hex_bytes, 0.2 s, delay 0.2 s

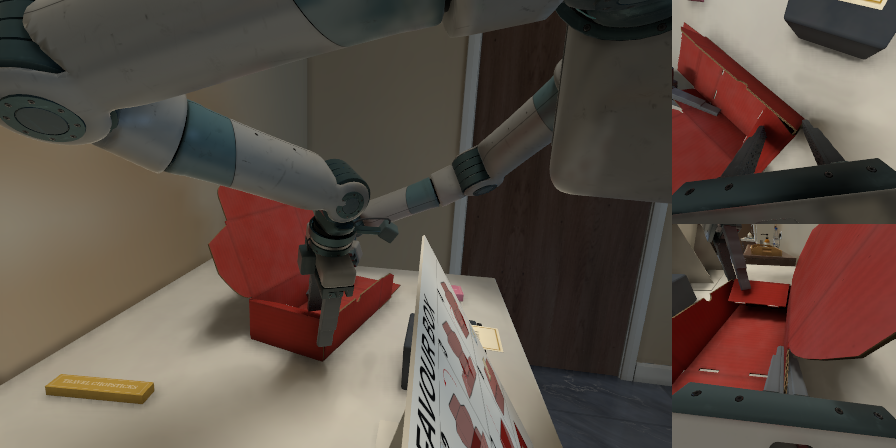R -55 374 894, -40 47 -79, -88 6 48, 3. L -22 329 667, -10 93 36, 25 37 -89, 68. Base. Camera 393, 0 23 97, 100 -2 0

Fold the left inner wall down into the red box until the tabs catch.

800800800800800800FFF82081C8296A08127F28F0800800800
